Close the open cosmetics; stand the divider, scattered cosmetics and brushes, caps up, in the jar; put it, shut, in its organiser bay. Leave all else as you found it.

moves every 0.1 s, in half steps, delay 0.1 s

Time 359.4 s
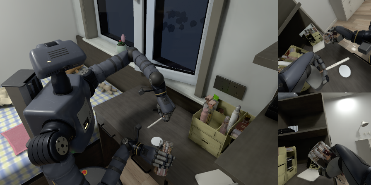C534 R539685390594535494519436426036t515522625i520582627m504563625r487578622l472582609e456704341 L535667437501599516443488581000t518464606i519446608m507455565r490458558l479459553e492613524

Rm500491497r500503501 L519430449517446457500t500493497i501506496l500499499
L509442447522452453500i501507496l500500499e534422386
L497460448520462456500r500500499e528434381
L491488452517476468500
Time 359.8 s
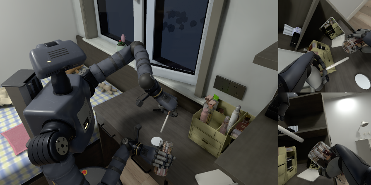C534 R539685390594535494519436426037t515522625i520585628m504563625r487578622l472582609e456704341 L540650425525590535413505548000t518464606i519446608m507455563r490457557l478458551e501594497

R500498500r500496499l500493501 L490506465510488483500
L496508485t500495498i501505497
Rr500498499 Lt500497499i501503498
Rr500503500 Lm500500501r500500501l501500501
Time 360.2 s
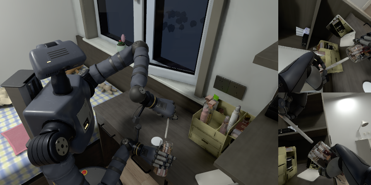C534 R539685390594535494519436426037t515522625i520585628m504563625r487575621l472582609e456704341 L539650419532585543410513541000t518464607i519446608m507455563r490457556l478458551e503592488

Lm500500502r500501502
L498500499t500497498l501501502
Rr500496500
Rr500494499
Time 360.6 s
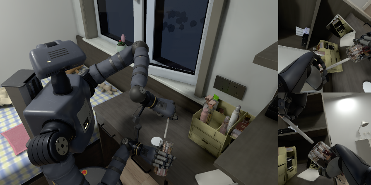C534 R539685390594535494519436426037t515522625i520585628m504563625r487578621l472582609e456704341 L539650419531585543410512541000t518464607i519446608m507455565r490458558l479459553e503592488

Rr500498500
Rr500504501
hold
L499498497
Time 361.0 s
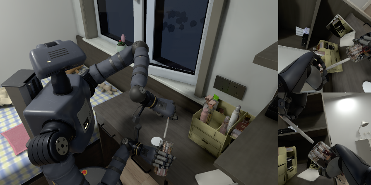C534 R539685390594535494519436426037t515522625i520585628m504563625r487575621l472582609e456704341 L539650419531585543410512541000t518464606i519446608m507455565r490458558l479459553e503592488

Rr500499500l501493500 L498498490497500501500
Rr500497499 L498502486
L496508485499502502500
Rr500502500l501496501 L496514485
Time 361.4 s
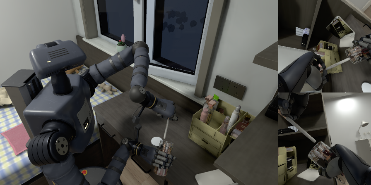C534 R539685390594535494519436426037t515522625i520585628m504563625r487576622l472581609e456704341 L539650418531585542410512541000t518464606i519446608m507455565r490458558l479459553e503592487

L494518484
L492518483
Rr500497500l500492501 L490514482
Rt500531493r500495499 L491514485
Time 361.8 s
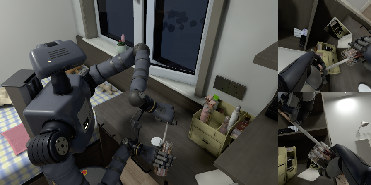C534 R539685390594535494519436426037t514522625i520585628m504563625r487578622l472583609e456704341 L538654414531586542410512542000t518464606i519446608m507455565r490458558l479459553e505594483

Rr500498500 L491516485
Rr500503500 L490518482
L491520481e505504474
L491522481
